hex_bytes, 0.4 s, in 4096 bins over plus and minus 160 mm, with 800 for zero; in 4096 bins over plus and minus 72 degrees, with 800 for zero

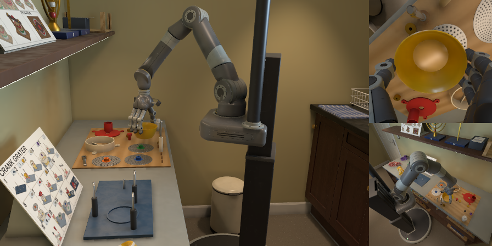R -202 551 1800, 0 100 0, -52 1 -85, 132, tips 0 -79 177, 30 71 178, 0 76 178, -30 69 178. Base. Camera 672, 1 28 96, 100 -3 0

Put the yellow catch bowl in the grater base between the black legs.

AAFC9C73E8047F48193C18008248008007EA8048008008008007FB80A800800800
